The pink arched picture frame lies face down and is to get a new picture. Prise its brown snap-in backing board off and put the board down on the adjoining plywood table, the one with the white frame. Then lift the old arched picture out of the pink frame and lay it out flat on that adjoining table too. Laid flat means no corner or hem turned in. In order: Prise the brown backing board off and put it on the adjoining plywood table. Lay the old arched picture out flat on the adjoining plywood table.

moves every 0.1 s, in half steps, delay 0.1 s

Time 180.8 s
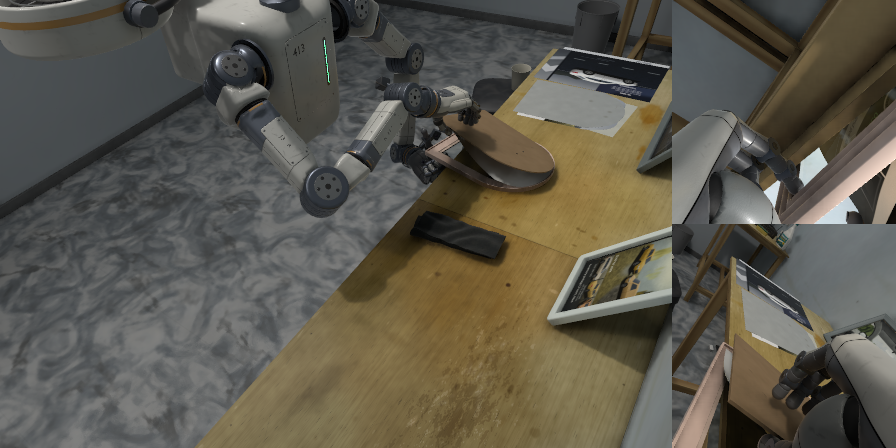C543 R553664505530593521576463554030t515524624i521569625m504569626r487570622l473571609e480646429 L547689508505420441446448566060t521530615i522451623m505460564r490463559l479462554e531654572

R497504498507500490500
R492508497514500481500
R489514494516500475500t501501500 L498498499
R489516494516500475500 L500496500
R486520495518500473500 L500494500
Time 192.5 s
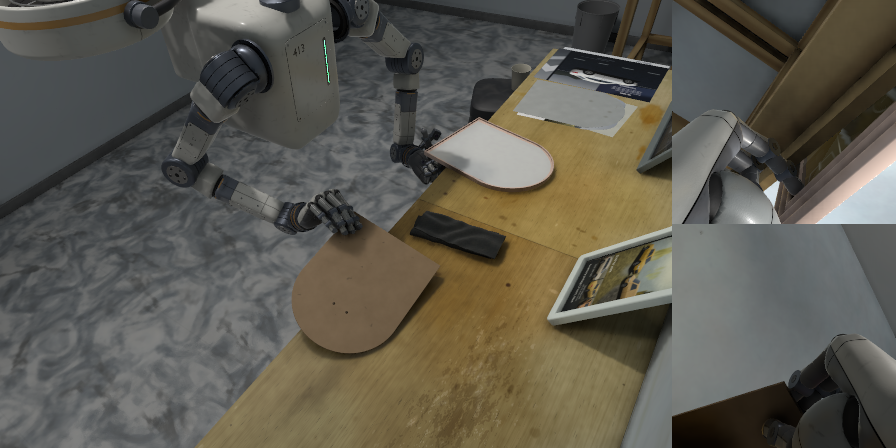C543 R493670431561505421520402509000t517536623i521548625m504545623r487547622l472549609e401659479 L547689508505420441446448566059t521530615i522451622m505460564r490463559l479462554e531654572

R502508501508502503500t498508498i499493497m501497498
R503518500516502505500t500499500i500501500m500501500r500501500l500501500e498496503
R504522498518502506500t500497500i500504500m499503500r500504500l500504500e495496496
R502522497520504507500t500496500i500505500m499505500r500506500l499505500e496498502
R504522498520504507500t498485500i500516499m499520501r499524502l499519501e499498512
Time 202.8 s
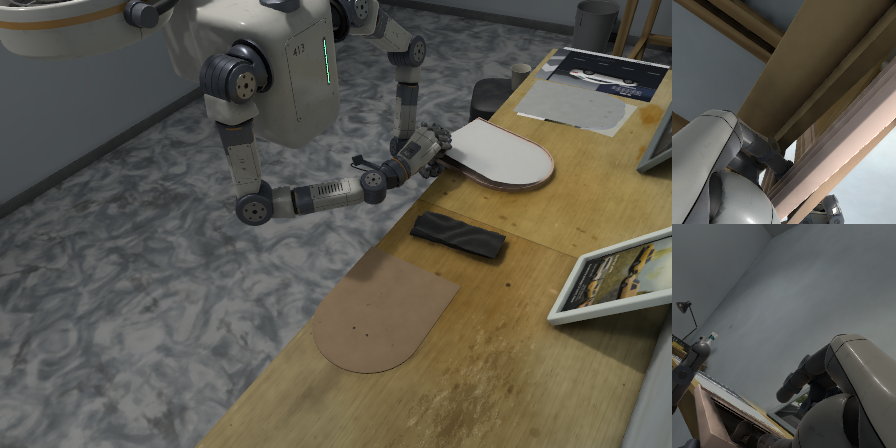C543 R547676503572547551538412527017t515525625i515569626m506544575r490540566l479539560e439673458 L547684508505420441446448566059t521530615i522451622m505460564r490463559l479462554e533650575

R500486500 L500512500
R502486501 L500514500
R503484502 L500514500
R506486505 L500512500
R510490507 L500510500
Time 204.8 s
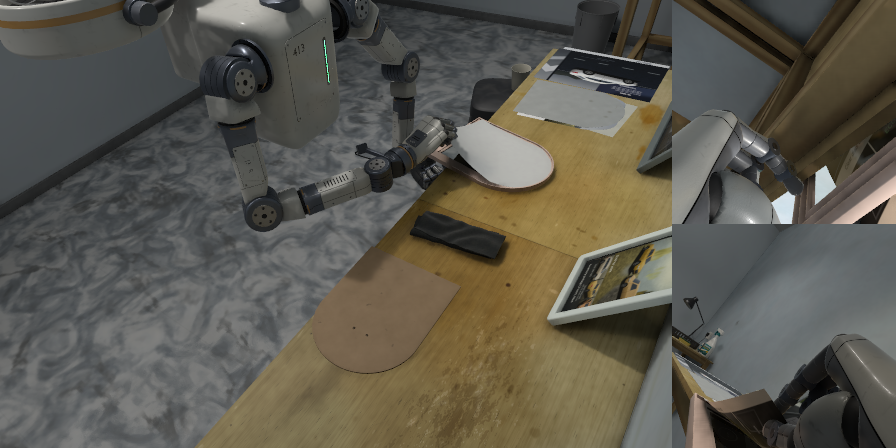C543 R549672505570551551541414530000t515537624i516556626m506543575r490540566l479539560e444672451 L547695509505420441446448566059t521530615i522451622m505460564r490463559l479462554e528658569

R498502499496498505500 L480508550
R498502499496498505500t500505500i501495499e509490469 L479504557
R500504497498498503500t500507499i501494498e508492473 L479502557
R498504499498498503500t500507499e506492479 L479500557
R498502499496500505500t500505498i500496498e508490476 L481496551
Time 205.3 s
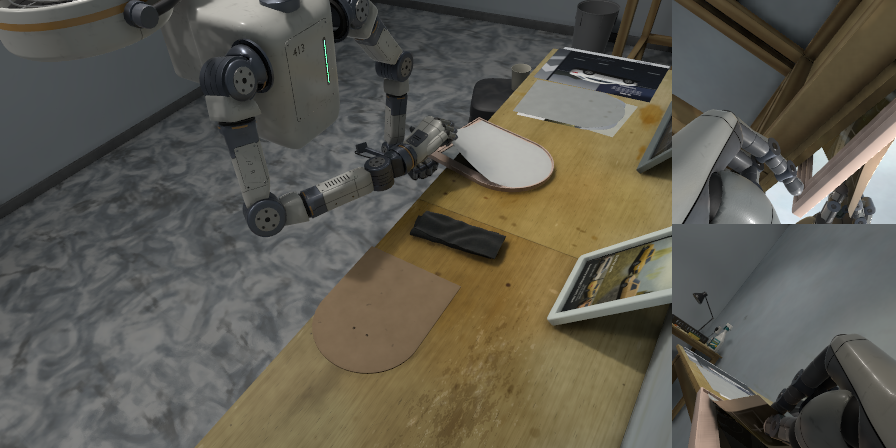C543 R549673505567555550544416533000t515540626i517554626m506543575r490540566l479539560e447670445 L541696523505420441446448566059t521530615i522451622m505460564r490463559l479462554e524658573

R504494498495500506500t501509497i501491497m500500498r500500499l500500499e522482461 L488490536
R507480500496498505500t501513495i502486495m500500497r500500497l501500497e530480460 L496486519
R508470503496498505500t502514495i503485495m500500497e516498499 L500484510500500500500
R507474500497500508500m500500497r500500497l501501497e498516539 L500486510
R508480499496502509500m500500497r500500497l501500497e499518544 L499486512
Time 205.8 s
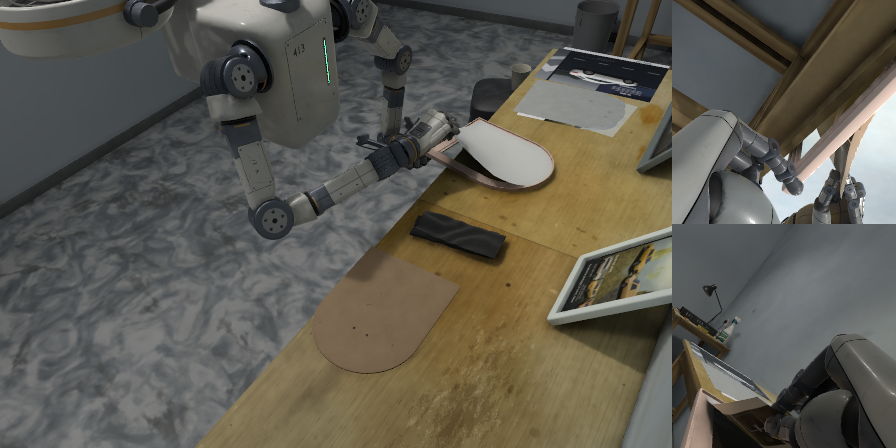C543 R550669505563560549547420537000t515540625i517553626m506544572r490540563l479539557e451667439 L539693531506420440446448565059t521530615i522451622m505460564r490463559l479462554e524655577

R514472498493500510500t501514495m500500497l500500498e513512540 L502476511
R520454497489500514500m500500497r500500497l500500498 L506456512
R524440498487500518500m500500497l500500498e556494525 L509440514
R526434495487502518500m500500497r500501497l500501498e574478495 L511434516
R527430490488504516500m500500497l500501498e582462471 L511436516
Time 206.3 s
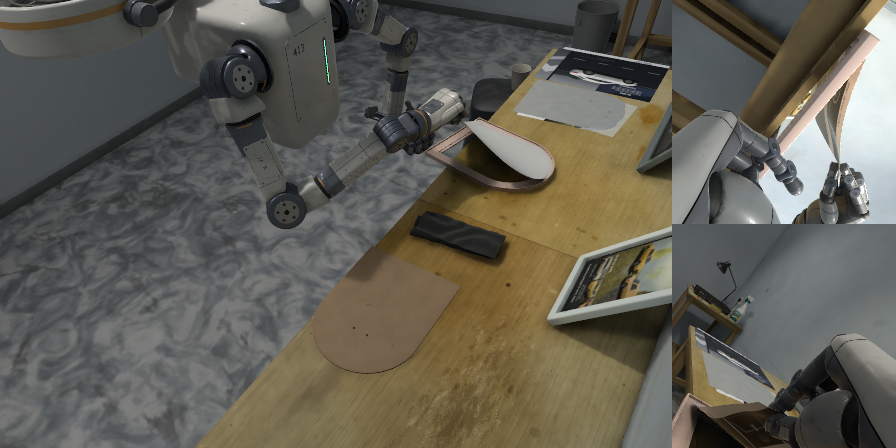C543 R554658504555572543557430544000t515541625i518553626m506544567r490540559l479540553e457669449 L540682534506420440446447565059t521530615i522451622m505460564r490463559l479462554e528646584

R530424487489506514500m500500497r500501498e585448461 L508436516
R530420483492508514500m500501498r500501499l500501499e582434454 L506448512
R533416480494510511500r500501499l500501499e578418446 L505472506
R533418480496510509500m500501499e571404443
R534416478494510511500r499501499e564400455
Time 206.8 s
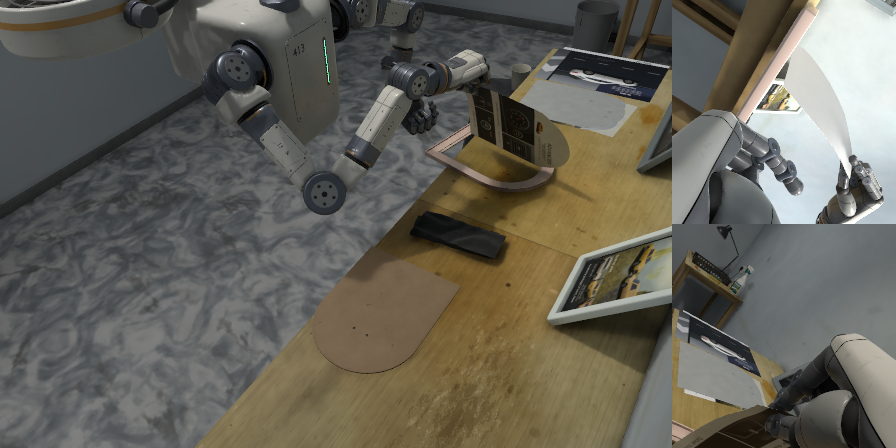C543 R563637499548581532568442545000t515541625i518553626m506545563r490542557l478541551e480653438 L542670537506420440446447565059t521530615i522451622m505460564r490463559l479462554e533632590

R534416475493510510500e556400472
R532414477494510508500r500501499e549400482
R526430482495510506500e534422491
R512466491
hold
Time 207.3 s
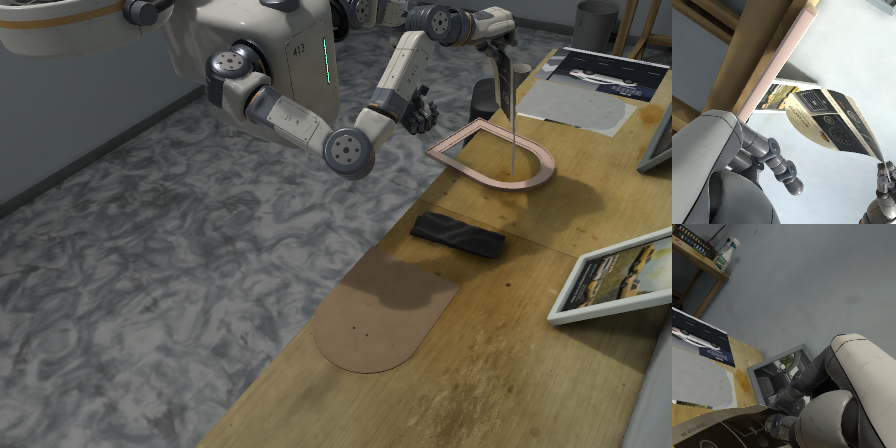C543 R570618494544587524576450542000t515541625i518553626m506545563r490543556l478542551e494628431 L542670537505420440446448566059t521530615i522451622m505460564r490463559l479462554e533632590

R501500498
hold
hold
hold
hold
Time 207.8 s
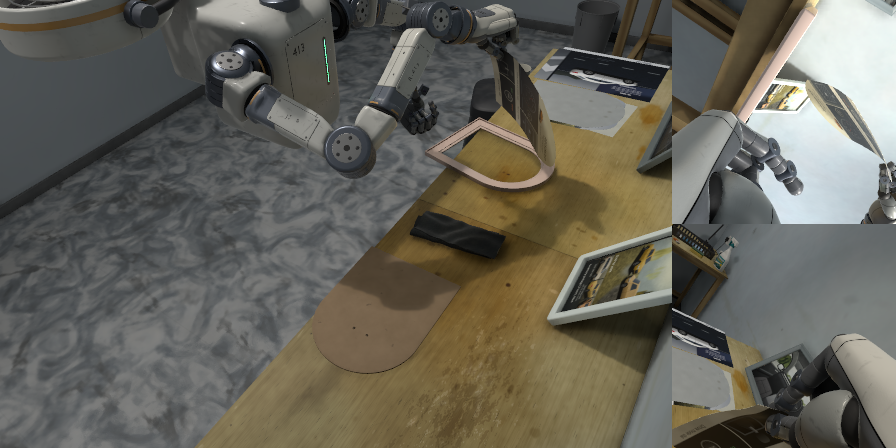C543 R571617493544587523576450541000t515541625i518553626m506545563r490543556l478542551e494627431 L542670537505420440446448566059t521530615i522451622m505460564r490463559l479462554e533632590

hold
hold
hold
hold
hold
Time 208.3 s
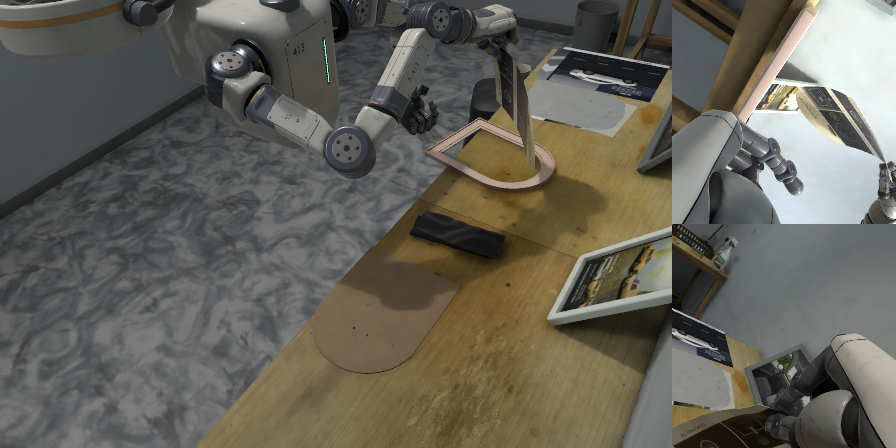C543 R571617493544587523576450541000t515541625i518553626m506545563r490543556l478542551e494627431 L542670537505420440446448566059t521530615i522451622m505460564r490463559l479462554e533632590

hold
hold
hold
hold
R498500496 L500496500t499498502i500496501m500501504r500501503l501501502
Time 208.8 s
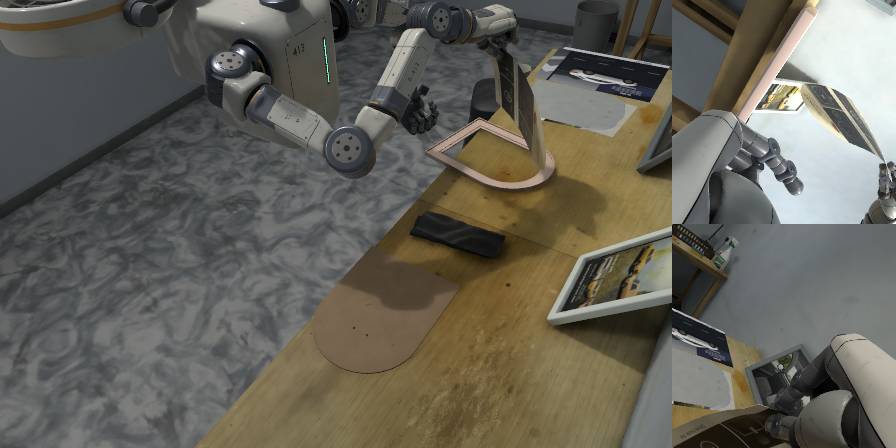C543 R571617493544587523576450541000t515541625i518553626m506545563r490543556l478542551e494627431 L542670537505420440446448566059t521530615i522451622m505460564r490463559l479462554e533632590

R489500469500506500500e484498475 L500478500t494466509i501462503m500489542r499494539l502504527
R477498438500510500500e466490449 L500458500i499463503m499451561r497450562l499486550
R471498423500512500500e455490441 L498450499i499472501r495448552l492451549
R469498421502514501500e455504453 L501452498499498502500t500492501i498489499r499456520l491448526
R467500420500514503500e455518463 L510458497499490512500t500498500r501484502l496465504
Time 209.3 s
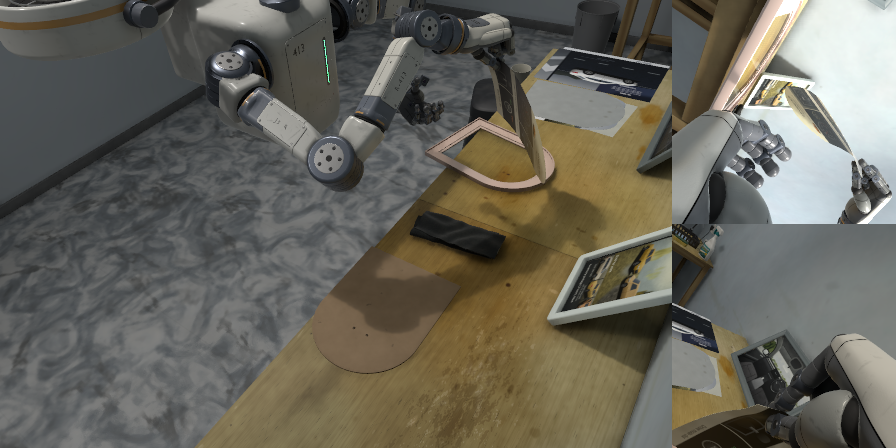C543 R566616480546586520579450535000t515541625i518553626m506545563r490543556l478542551e488626422 L542661537506420440446447565067t515497624i522414626m504417625r486419621l475433610e534625592

R464500415499516502500 L518466493500480523500m500497500r501494500l500487498
R458502410500518500500 L520476490500476527500t499500500l501495499
R454502405500518500500 L521482488498476529500l500496499
R454502402499520502500 L522490487497476530500
R454500402499520502500 L525494486497476530500
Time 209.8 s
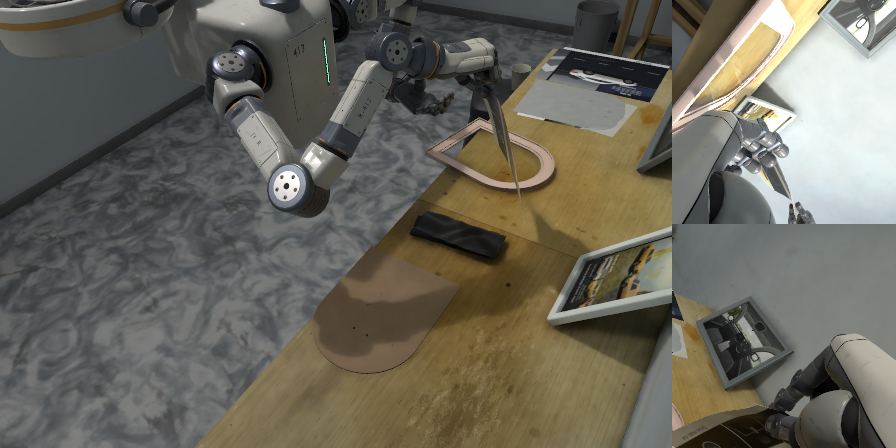C543 R555617455548587513584450522000t515541625i518553626m506545563r490543556l478542551e472630411 L548654535535424445447436555070t515496624i521411625m504411625r488410622l473410609e535616594

R452500404500520500500 L526498485497478530500
R454502402500520500500 L528498483497478530500
R454502402499520502500 L529500485497478530500
R452502404499518502500 L529500485496480532500
R452502404500518500500 L528500483496480532500
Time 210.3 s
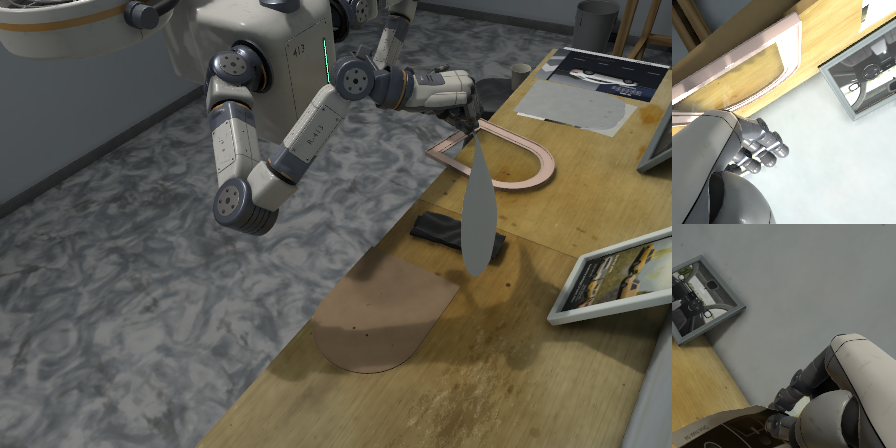C543 R544617430550587504586450507000t515541625i518553626m506545563r490543556l478542551e451630404 L556654532563435457455424548070t515496625i521410625m504411625r488410622l473410609e536613594

R452502401500520500500 L529500482496482532500
R451504403500518500500 L529500482495482534500
R451504405500518500500 L533506483493482532500
R451504403499518502500 L552518477496478532500
R451506403499518502500 L576530472497476530500
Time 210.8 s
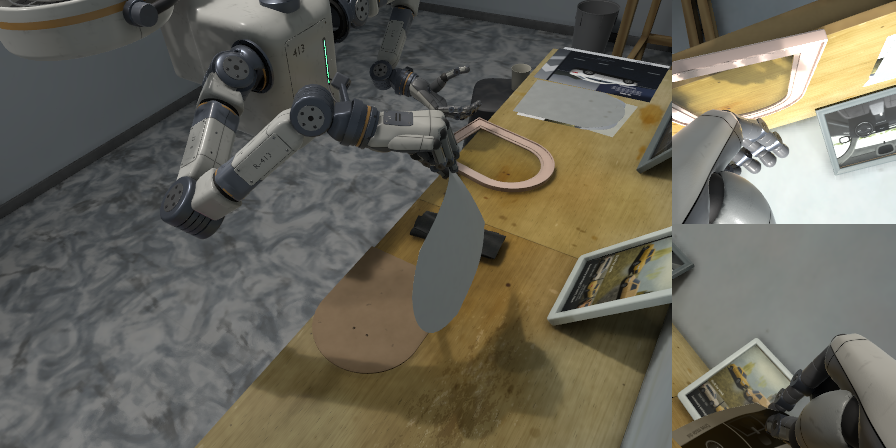C543 R531618404550586496586450492000t514541625i518553626m506545563r490543556l478542551e431627402 L566655528586457473472415545070t515496625i521410625m504411625r488410621l473410609e537610594

R451506403500518500500 L577532471494476531500
R448506403500516500500 L568530473491478531500
R448504403500516500500 L552524474490482533500
R450506404500518500500 L539518475486486535500
R451506405499518502500 L525514476485488534500
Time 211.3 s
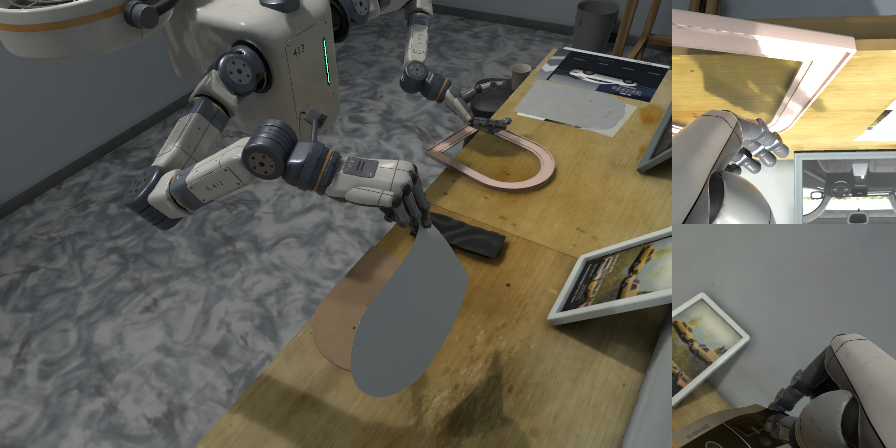C543 R516619374548587487584450477000t514541625i518553626m506545563r490543556l478542551e418622404 L585664520599485495489413547070t515496625i521410625m504411625r488410621l473410609e540617590

R451506403499518502500 L517510478482488534500
R451504403500518500500 L508508479482490534500
R452506404498518499500 L501506478482490534500
R459512411498514499500 L494504481483492532500
R464516412498512499500 L492500481480492533500
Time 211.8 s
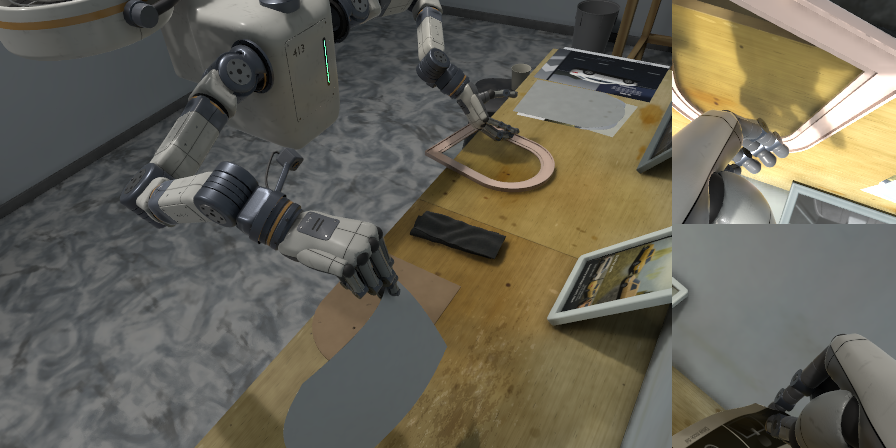C543 R503621347546586479579450464000t514541625i518553626m506545563r490543556l478542551e416621404 L588667514598517505510422561070t515496625i521410625m504411625r488410621l473410609e543618588

R470520417498512499500 L488498483480492533500
R475520421498510499500 L481496486480494533500
R477522420498510499500 L478492486480494533500
R477524425497508498500 L475490486480494533500
R476528442497508498500 L474490488480494533500
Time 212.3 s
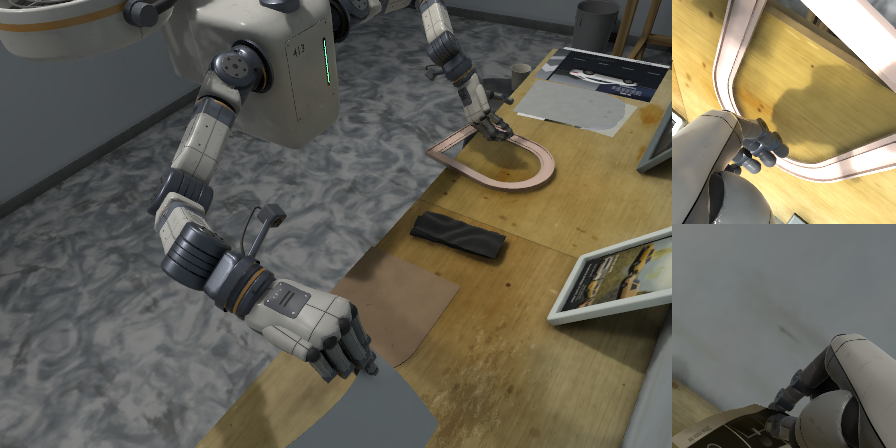C543 R495627325545585475574448458000t514541625i518553626m506545563r490543556l478542551e427622402 L583667510588547505527440576070t515496625i521410625m504411625r488410621l473410609e543614588

R474536465497506498500 L473488490481492531500
R466544495495504496500 L470486490481492531500
R461554518495502494500 L467486490480492533500
R461556531495502494500 L468486493481492531500
R466554535495500494500 L469488494483490530500
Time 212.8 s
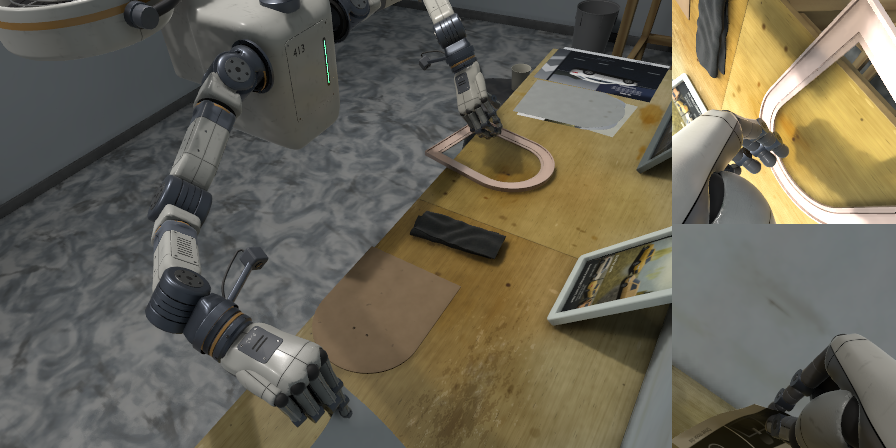C543 R486638321548582470570443457000t514541625i518553626m506545563r490543556l478542551e425626403 L574664507570571500536465587070t515496625i521410625m504411625r488410621l473410609e540608591

R465556539496500492500 L471488495483490530500
R463560539496500492500 L469486494483490532500
R461562538494500491500 L468486496483488532500
R462560537494498488500 L468488496483486532500
R462560537492498487500 L467490497483486532500
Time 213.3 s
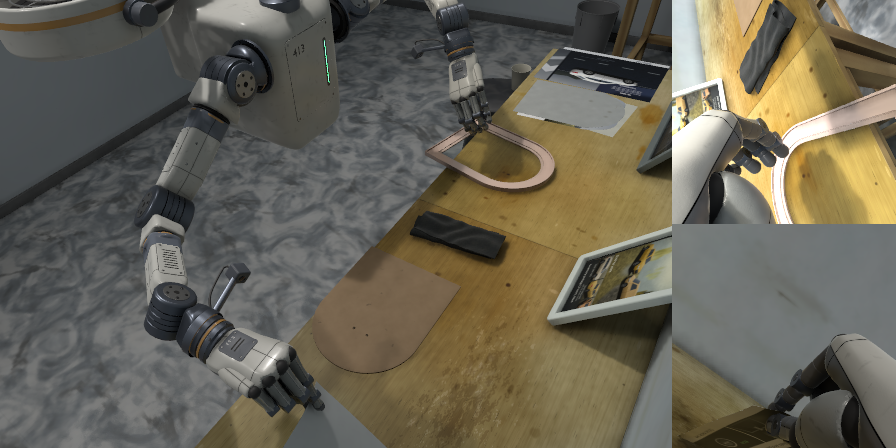C543 R477653331555576465565435460000t514541625i518553626m506545563r490543556l478542551e411640415 L565661505547588493532490594070t515496625i521410625m504411625r488410621l473410609e537603594

R463558535492500487500 L470490497484486531500
R466558535492500487500 L471490498486486532500e485490514
R470554530492498487500 L470490500486486532500
R476552525492498487500 L464486501484484531500
R480550520492500487500 L456484505486484532500
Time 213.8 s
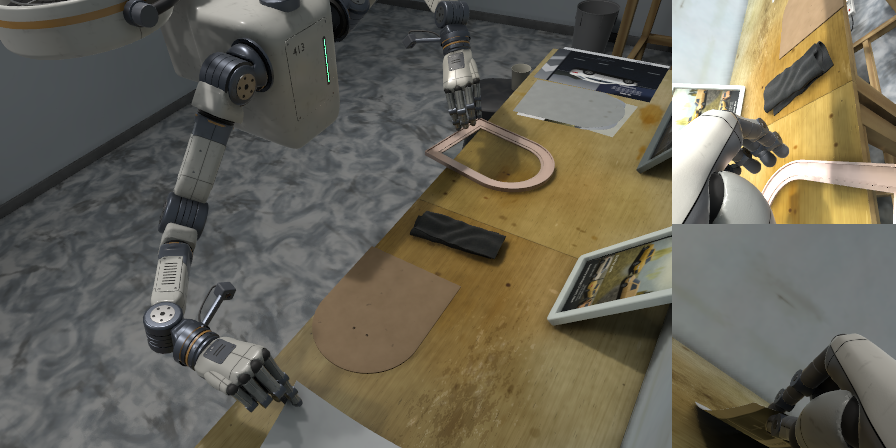C543 R467667340565565460556424466000t514541625i518552626m506545563r490543556l478542551e412654429 L555658504520596484519513597070t515496625i521410625m504411625r488410621l473410609e533598596

R482546517491500488500 L458480506486484532500
R482548517491500488500 L458480506486484532500
R482546517492500487500 L472486504492488521500
R484544515492498487500 L489494502
R490530510494498491500 L497500500
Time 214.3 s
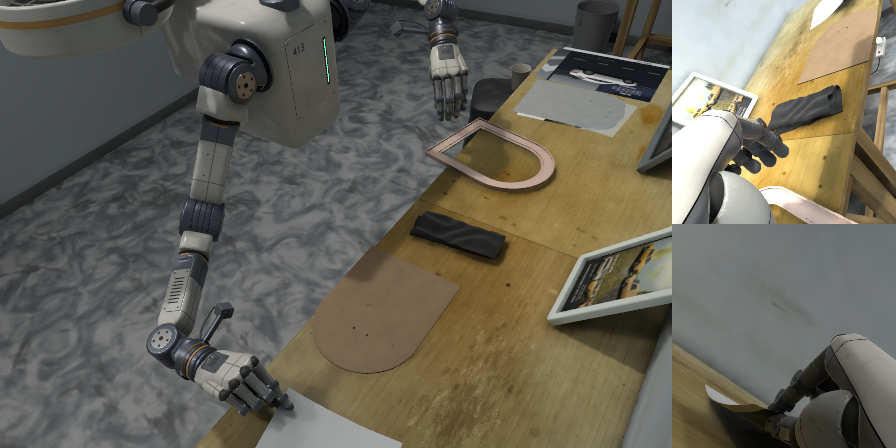C543 R462680344572553455545415472000t514541625i518552626m506545563r490543556l478542551e419661433 L545654505500597474501526597070t515496625i521410625m504411625r488410621l473410609e525593600

R496512505
hold
hold
hold
hold
R502496497504500505500 L489536504
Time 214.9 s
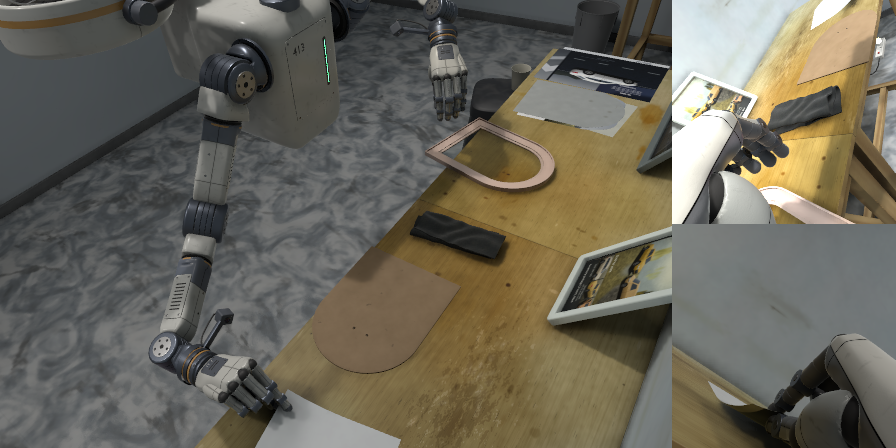C543 R462682345574550455543413474000t514541625i518552626m506545563r490543556l478542551e421661433 L545654505500597475501525597070t515496625i521410625m504411625r488410621l473410609e525593600

R505492496507500510500t502507497i500493497m500500502r500500502l500500501 L478572509
R506492495511500518500t501494499i498506499m500499507r500499503l501497503 L474582511
R505494496516500525500t501485500i497516500m500500508r500498508l501498507 L477578510
R504494498518500529500t501483500i497517499m500500506r500499505l500499504e452482504 L484566505
R503494500519500532500i498512500l500500503 L492554501
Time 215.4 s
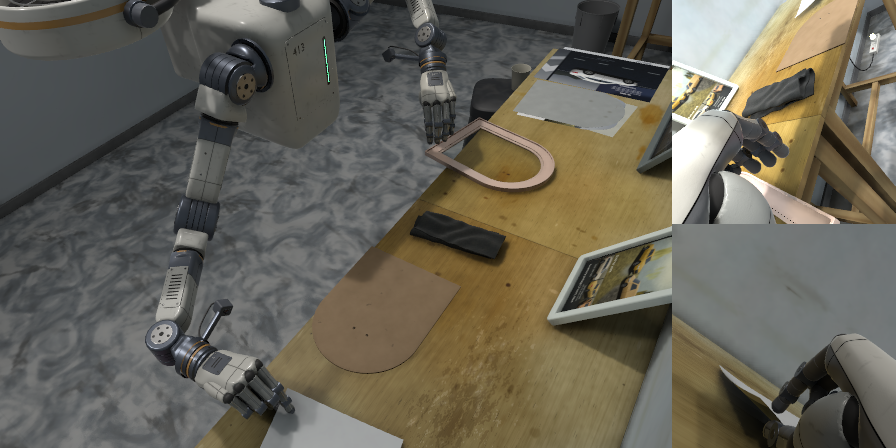C543 R463681345565565461556424466006t515532624i516562626m506544570r490541562l479539556e416660434 L539672507500597474501526597070t515496625i521410625m504411625r488410621l473410609e529596598

R500494503519500532500t500495500i499504500m500500502r500500502l500500502 L498542499
R496494505518502529500m500500502 L501532496
R493496510518502529500r500500502l500500502 L501522488
R488498513518500526500r500500502 L500508477
R482498517513500520500m500499501 L501500468500500500500
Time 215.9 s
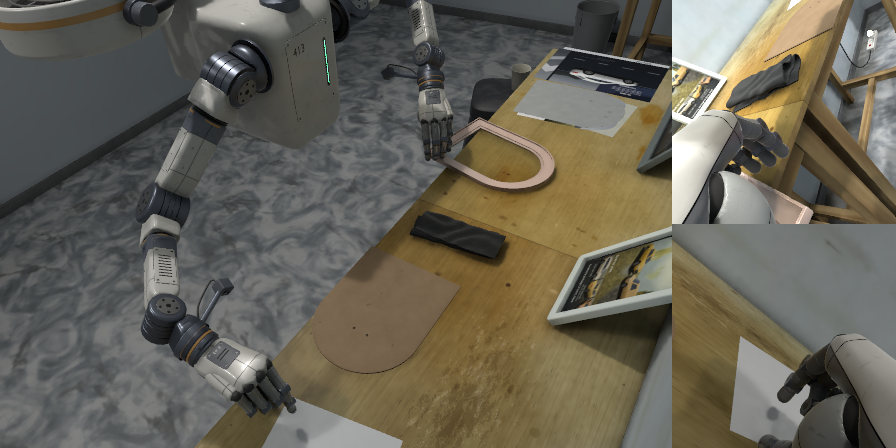C543 R461681347542587473574450455018t515524624i515570626m506544573r490541565l478539559e403650431 L539681505500597474501526597070t515496625i521410625m504411625r488410621l473410609e534602596

R482498517509500512500r500499501 L501500463
R480496517505500506500l501500500 L503500457
R476494519m500500501 L503498450
R481494516 L504498445
L503498442
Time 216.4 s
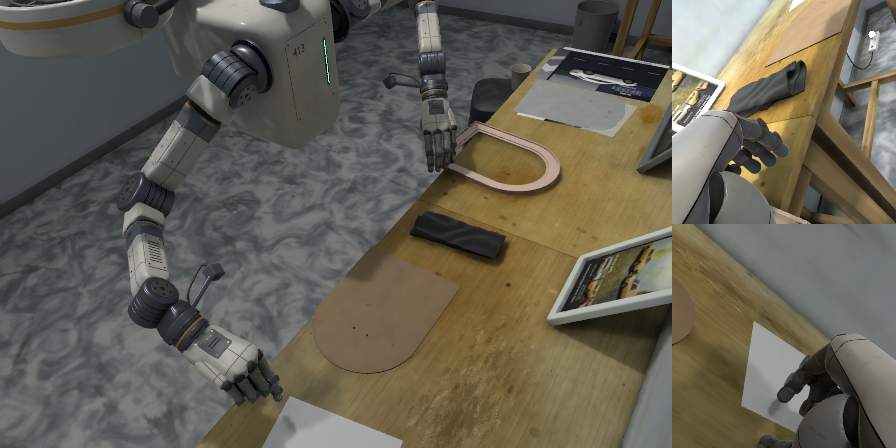C543 R455680352534591478578459452018t515524624i515570626m506543574r490540566l479539559e396645433 L539681493499597474502526597071t515496625i521410625m504411625r488410621l473410609e540611591

R499500502 L507500445
L514500445
L520500447
L523500447
L524498448e516536459
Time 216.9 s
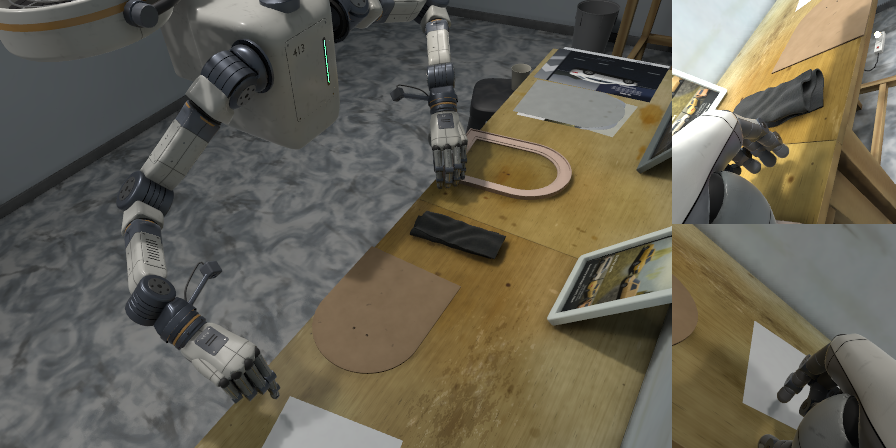C543 R454680352535591478578459452018t515524624i515570626m506543574r490540566l479539559e395645434 L542681478499597475501525597071t515496625i521410625m504411625r488410621l473410609e547623580

L523498452
L521500458
L518498466
L508490479t500499499
L500476490
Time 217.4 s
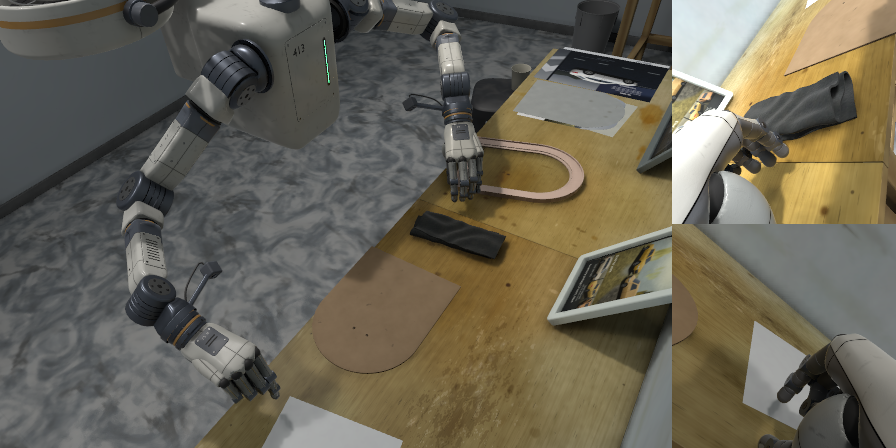C543 R454680352535591478578459452018t515524624i515570626m506543574r490540566l479539559e396645434 L548681467499597475502525597071t515496625i521410625m504411625r488410621l473410609e551630570

L491462498
L488454506t500501500
L488462506
L493480502
hold
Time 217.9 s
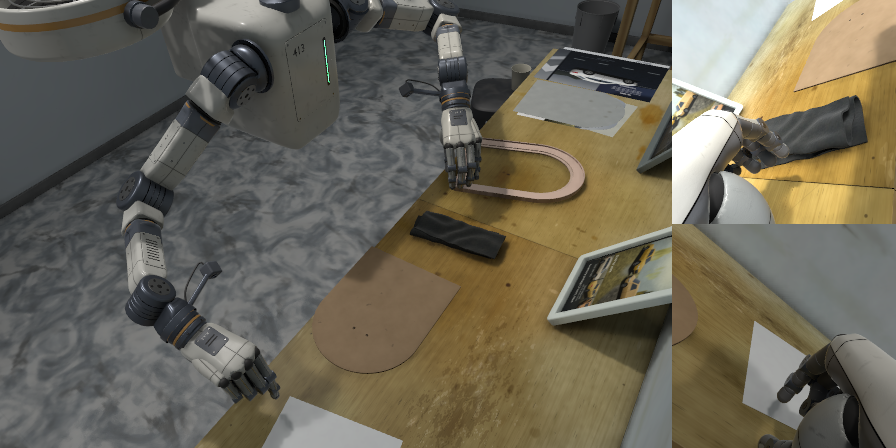C543 R454680352535591478578459452018t515524624i515570626m506543574r490540566l479539559e396645434 L546672467500597474501526597070t515496624i521410625m504411625r488410621l473410609e552628570

hold
hold
R510486530496496495500e486502525 L501474508
R519470562491492488500e479512552 L502446517
R521464576491490486500e481518561 L503434522498498499500
R524468578494490485500e487518560 L505436526497498500500
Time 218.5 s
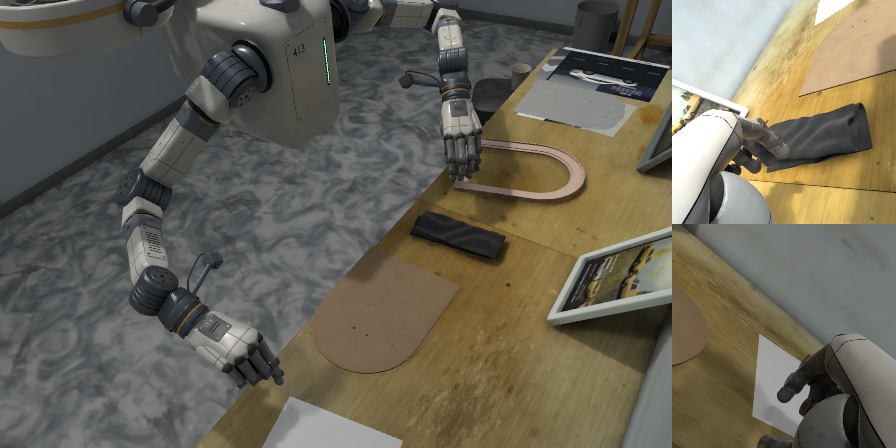C543 R456676359539589477577455456018t515524624i515570626m506543574r490540566l479539559e393646439 L546665469500597474501526597071t515496624i521410625m504411625r488410621l473410609e552624572

R532480584494488485500 L510438533494498501500
R537492591494486485500 L513440540492498501500
R540502593494488485500 L513442542490496500500
R543508593495488486500 L514444541490496500500
R544510594494488485500 L511466526
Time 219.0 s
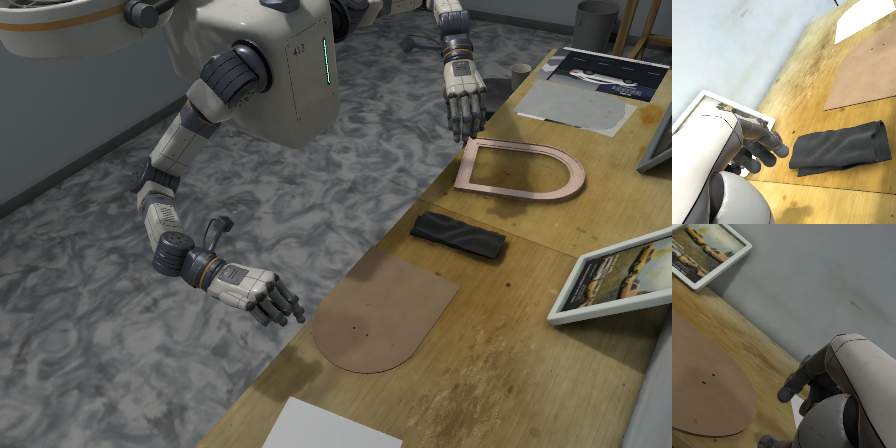C543 R465672382553581475574442467018t515524624i515570626m506543574r490540566l479539559e392653458 L548648478501595468499532595071t515496624i521410625m504411625r488410621l473410609e547613584

R544512591495486484500e523518572 L504490508
R545518587495488486500e521510568
R542524577497492490500e515504559
R535532559e516504545
R528536539e519508532
